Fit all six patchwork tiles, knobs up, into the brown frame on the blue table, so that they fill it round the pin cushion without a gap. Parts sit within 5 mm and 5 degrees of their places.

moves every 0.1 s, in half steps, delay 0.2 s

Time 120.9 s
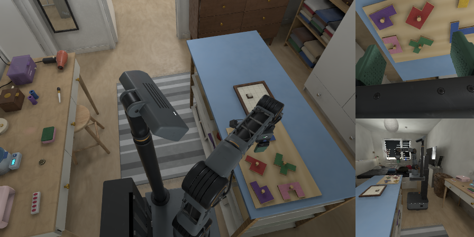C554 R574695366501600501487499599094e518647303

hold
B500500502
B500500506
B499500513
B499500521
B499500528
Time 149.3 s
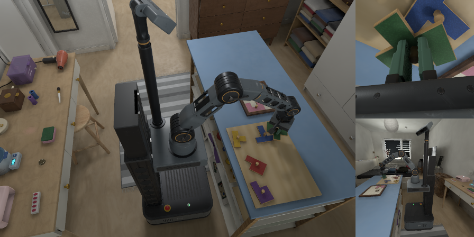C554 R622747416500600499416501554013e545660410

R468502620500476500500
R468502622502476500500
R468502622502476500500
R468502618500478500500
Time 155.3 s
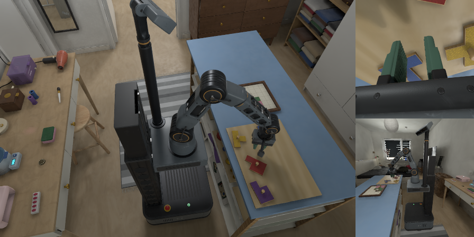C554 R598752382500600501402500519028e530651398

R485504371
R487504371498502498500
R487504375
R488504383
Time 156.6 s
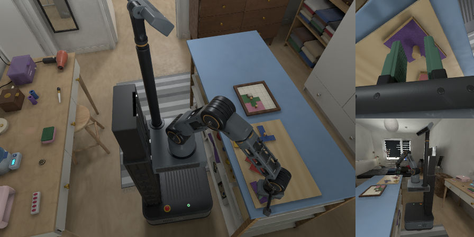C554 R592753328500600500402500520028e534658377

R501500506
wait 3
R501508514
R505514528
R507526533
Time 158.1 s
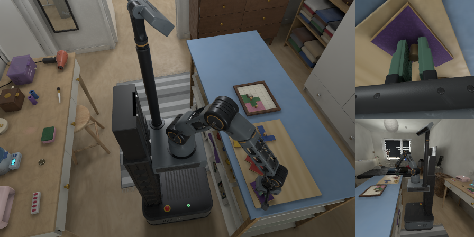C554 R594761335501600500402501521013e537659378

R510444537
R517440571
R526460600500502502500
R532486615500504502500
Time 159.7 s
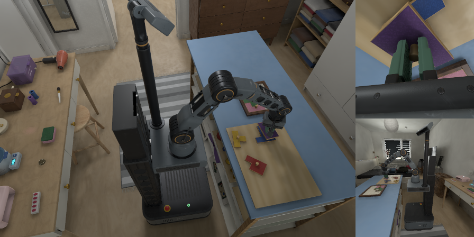C554 R617748418500600500404500528013e544659412

R530500618502504498500
R528498612502504498500
R528502614502504500500
R530510614
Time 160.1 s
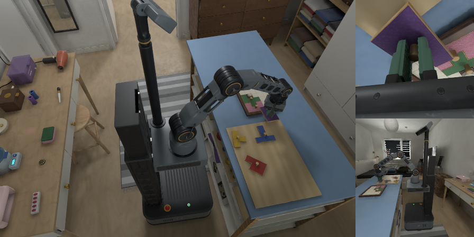C554 R625748444500600500405500531013e550666422

R524522592500502498500
R517534565500502498500
R508536537
R502532516
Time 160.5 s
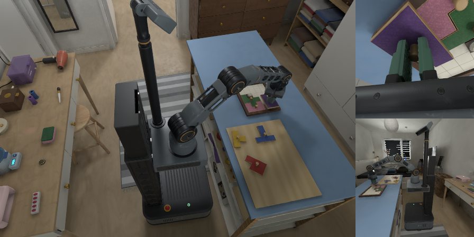C554 R631752467500600500406500533013e557678433

R498518502
hold
hold
R498502502
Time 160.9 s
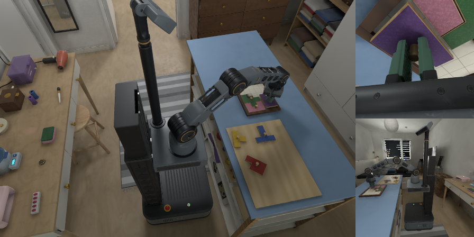C554 R631756469501600501406500533013e558680434

hold
R498504502
R498508502
R498510502
R498510502
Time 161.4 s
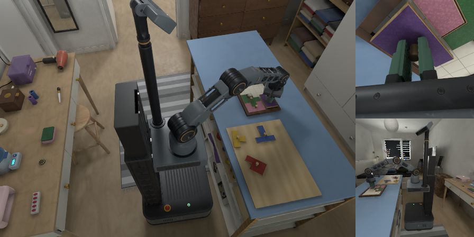C554 R631756469501600501406500533013e559681434

R498508500
R498508500
R498510500
R498510498
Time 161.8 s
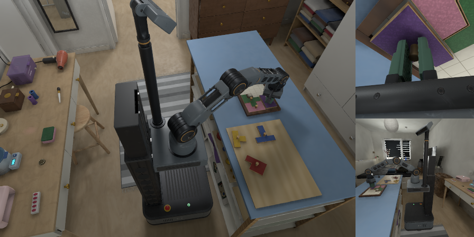C554 R632758469501600501406500533013e559681434

R498508498
hold
R496504502
hold
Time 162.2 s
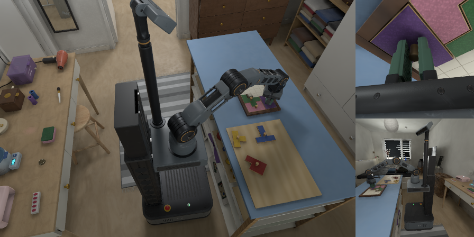C554 R632760469501600501406500533013e559682434

hold
R498504502500500498510
R498504502500500498506
R498504502500500500500
hold
R498488502500500500505
R496468502
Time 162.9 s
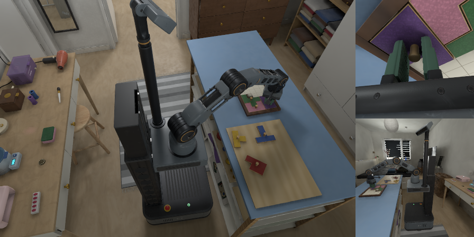C554 R632760469501600501406500533023e559682434

R490460483
R480464446
R471476413
R463492395500502500500
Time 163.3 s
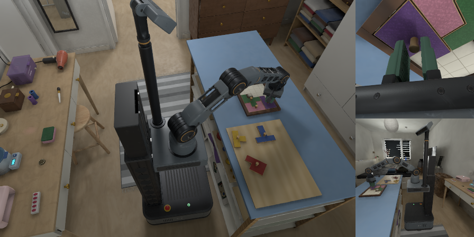C554 R630754466501600501406501533027e556675430

R461504389
R460506387498502500500
R460504387
R458504388498502502500
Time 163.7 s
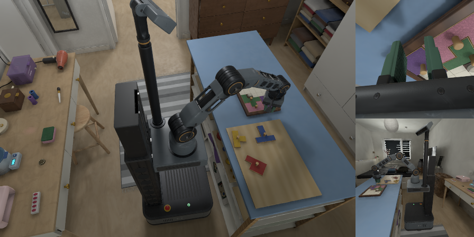C554 R623752442501600501406501534028e548664419

R460506387
R463506393
R469504413
R478502440498502500500
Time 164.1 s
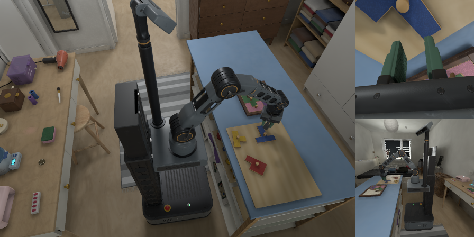C554 R615753418500600501406500535028e542657408

R487502467
R495502488
R498502500
hold
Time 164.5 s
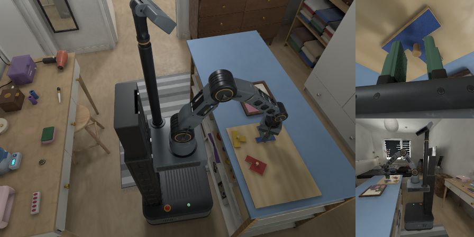C554 R611753406500600500407500536028e539656405

hold
hold
hold
R496500502
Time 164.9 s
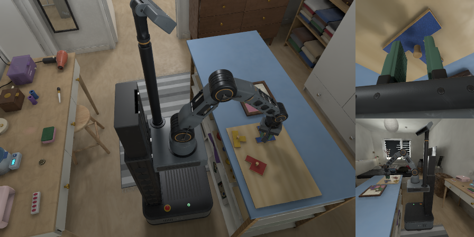C554 R611753406500600500407500536028e540656405

hold
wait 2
R501508512
R506514523
R509526529
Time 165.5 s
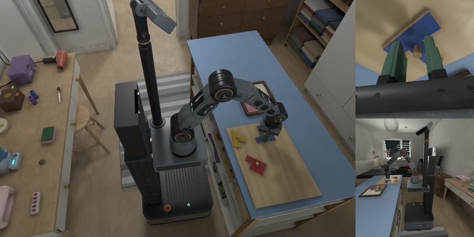C554 R611753406500600500407500536028e540656405

R507534529500500500472
R504532518
R501522508
R496510502
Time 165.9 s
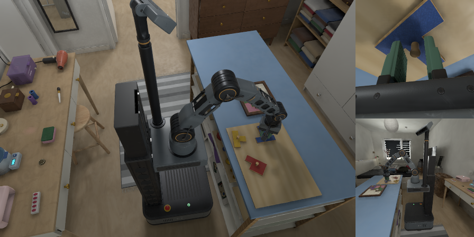C554 R613759411500600500407500536028e544659407

R496504502
hold
hold
hold
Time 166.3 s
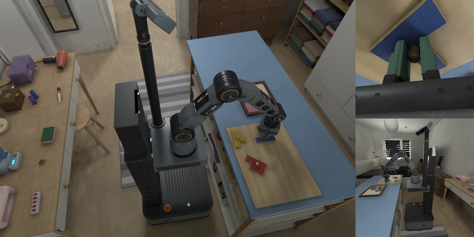C554 R614761412500600500407500536014e545660408

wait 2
R498484502
R499464508500498500500
R503444534500486500500
R511440563498470500500
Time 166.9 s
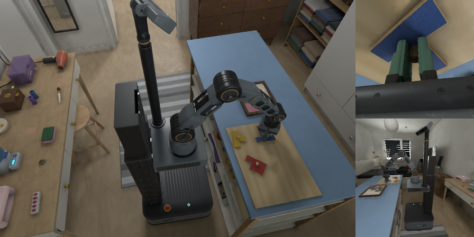C554 R614759412500600500407500536013e543658408

R515460591498450500500
R519486611500434500500
R520500617500428500500
R520502615500428500500
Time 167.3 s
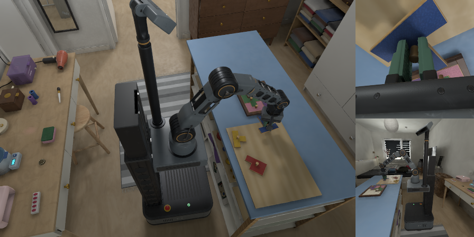C554 R616748427500600499400500508013e543659414

R520502613502428500500
R520504617502428502500
R520504617500428500500
R520504615500428500500
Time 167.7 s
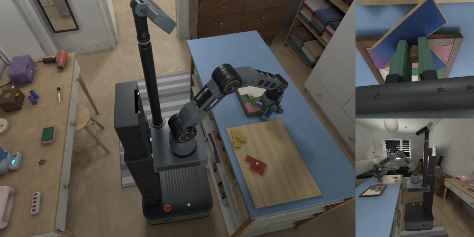C554 R621748452500600499411500454013e549666425

R519504611502430500500
R519508605502434500500
R515520587502450500500
R511534563500466500500
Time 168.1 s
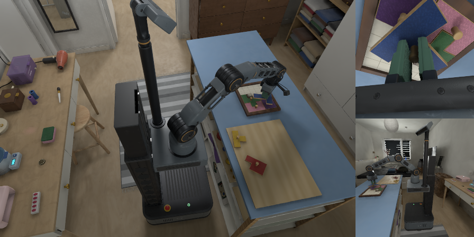C554 R626748476500600499447499415013e555679438

R505536534500482498500
R501528514
R498514504502500500500
R498506500
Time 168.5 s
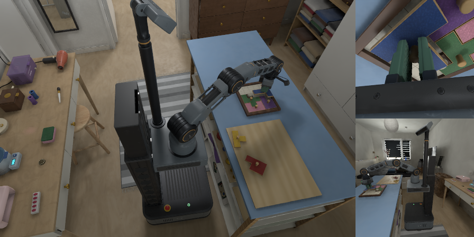C554 R628754488501600499467499405013e558688443

hold
hold
R498502502
R498504502
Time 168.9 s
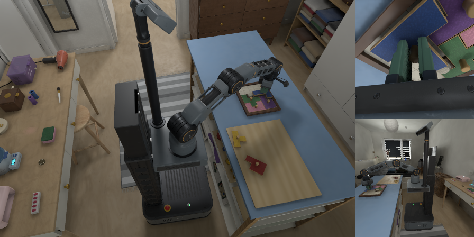C554 R628755488500600500467500405013e558688443

R496508502
R496510500
R498512502
R498512502
R498512500
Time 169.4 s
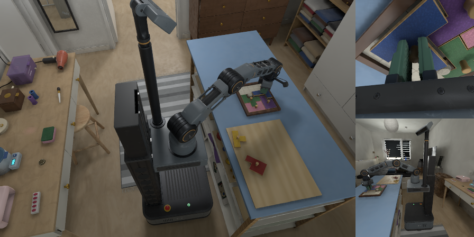C554 R628757488500600500467500405013e558689443

R498510498
R500510498
R500508500
R498506500
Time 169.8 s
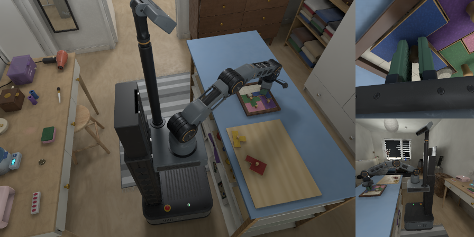C554 R628759487500600500467500406013e559689443

hold
hold
R498502502
hold
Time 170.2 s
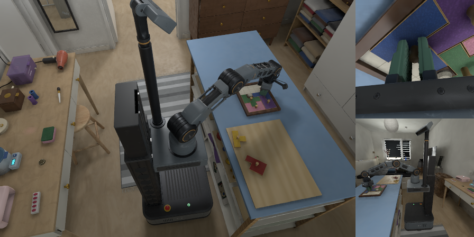C554 R628760487500600500467500405013e559689443

hold
hold
R498504502
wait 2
R498504502500500498510
R498504502500500500506
R498504502498500500500
hold
R498490502500500500505
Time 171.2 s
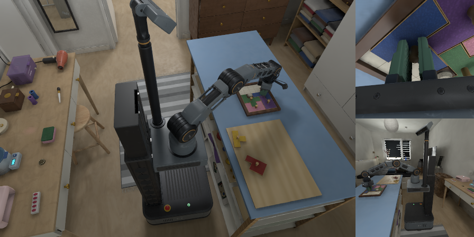C554 R628760487500600500467500405020e559690443

R498468500
R492458477500504500500
R481462436500512500500
R472474402500520500500
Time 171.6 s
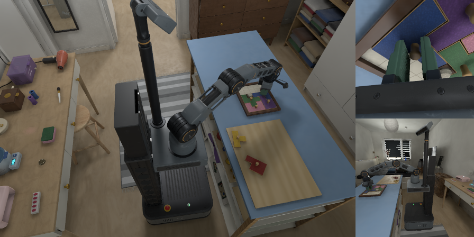C554 R628756487500600500467500406027e557686442

R468488385500524500500
R465500379500526500500
R465504377498526500500
R465504377498526500500
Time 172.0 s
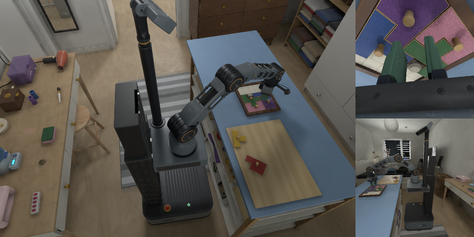C554 R622751465501600500453500412028e550669428

R465502377498528500500
R465502377500528500500
R465504377500526500500
R467504377498526500500
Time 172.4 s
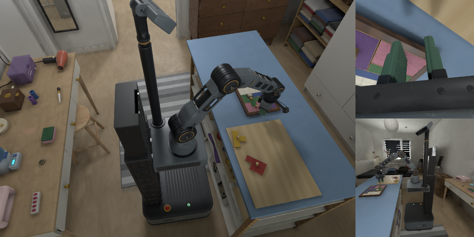C554 R615752437501600500436500423028e543659416

R467504377498526500500
R465502377498526502500
R465502377498526502500
R467504377498526500500
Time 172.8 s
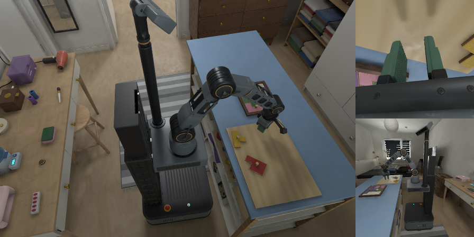C554 R608753410501600500422501437028e536654405

R467504377498526500500
R467504379500526500500
R468502383500526500500
R472502400498522500500
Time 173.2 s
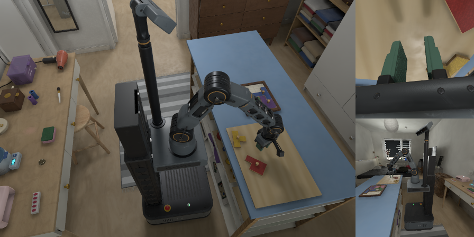C554 R601753379500600501410500456028e533653396

R481502430498516500500
R490502463498508500500
hold
hold
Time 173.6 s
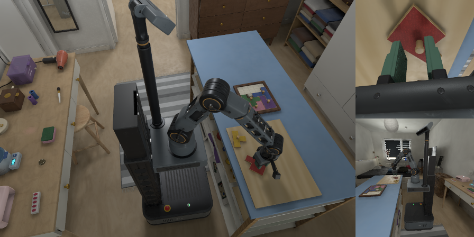C554 R596753362500600501406501467028e532653391

hold
hold
hold
hold
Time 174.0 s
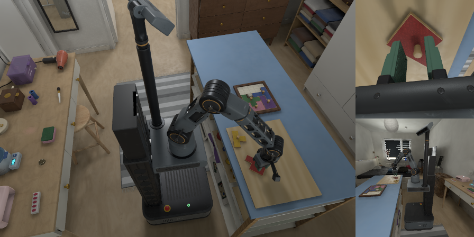C554 R597754363500600500406500467028e532653391

R498500500
R498500502
hold
hold
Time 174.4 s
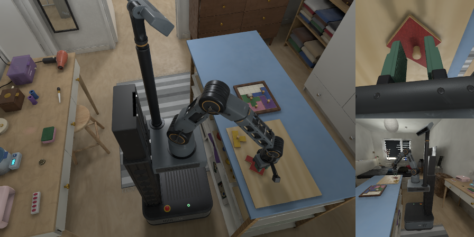C554 R596753362500600500406500467028e532653391

hold
R495506515
R493514527
R491524531500502500500
